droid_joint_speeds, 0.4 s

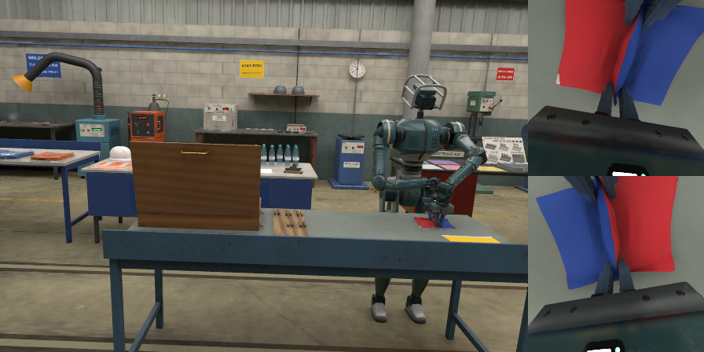R joints 22 8 -60 98 16 -98 63, 351 5 5, 14 0 -99, -4 -100 0, 11. L joints 77 0 -119 60 100 -62 -123, 458 -4 5, -13 0 -99, 4 100 0, 13. Torso joints 484. Base. Camera 2493 -961 663, -98 0 -20, 0 100 3

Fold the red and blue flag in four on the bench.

[0.00, 0.00, 0.00, -0.01, -0.01, 0.01, 0.00, 0.94, 0.00, 0.01, 0.00, 0.00, 0.00, 0.01, 0.00, 0.96, 0.000, 0.000, 0.001, 0.000]
